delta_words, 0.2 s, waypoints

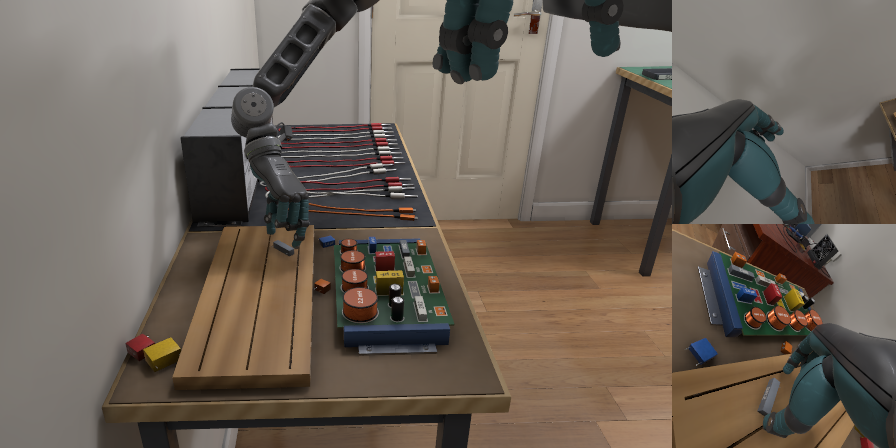R -98 458 860, -14 98 -15, 67 -1 -74, 37, tips 15 11 125, 15 82 126, 6 43 74, -10 40 66. L 118 54 339, 0 100 0, 90 0 43, 96, tips 15 12 123, 21 -106 124, 4 -106 125, -13 -107 122. Base. Camera 514, 0 45 89, 100 1 0

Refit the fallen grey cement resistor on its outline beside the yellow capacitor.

R right 2 up 1 away 2 tipnear 7 tipleft 8 open 1t500500500i500501500m500500500r500500500 L right 0 B500500500
